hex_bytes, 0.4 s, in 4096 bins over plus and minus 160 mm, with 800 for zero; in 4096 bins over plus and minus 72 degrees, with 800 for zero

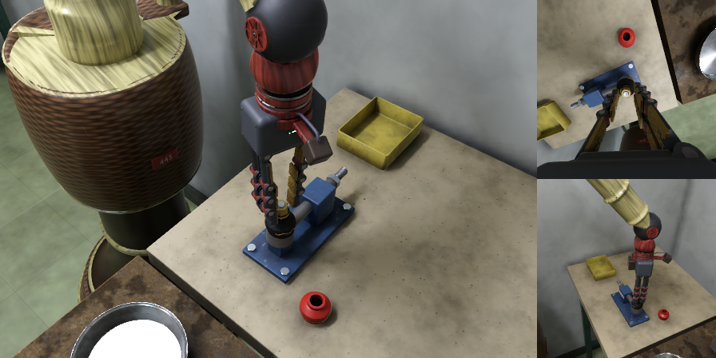R 19 534 457, 0 100 1, -88 0 -48, 30. Camera 665, 0 73 68, 100 0 0

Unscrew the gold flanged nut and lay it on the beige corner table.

7FC8087FF7FF803B35C5A
